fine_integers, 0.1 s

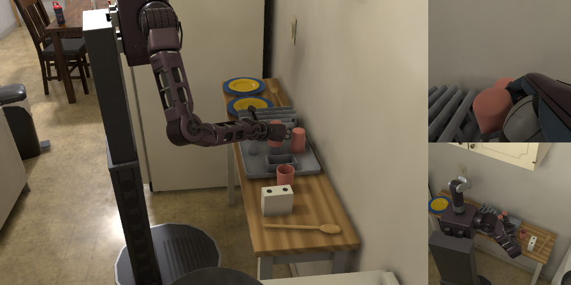R 463 -146 103, 31 73 -61, 93 -37 3, 45, tips 13 8 104, 18 64 105, 3 66 105, -10 65 102, -23 61 92. Base. Camera -74 -1303 871, 21 82 -54, 96 -27 -4
46322,-14637,10297,-20267,-13939,-10259,4496,1334,776,10434,1784,6430,10538,292,6635,10513,-1017,6514,10182,-2335,6074,9151,0,0,0

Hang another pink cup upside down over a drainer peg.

46435,-14708,8067,-20287,-13935,-10258,2996,1135,2477,10234,1764,5617,10419,317,6023,10402,-1017,6415,10182,-2333,6059,9150,-11,27,3
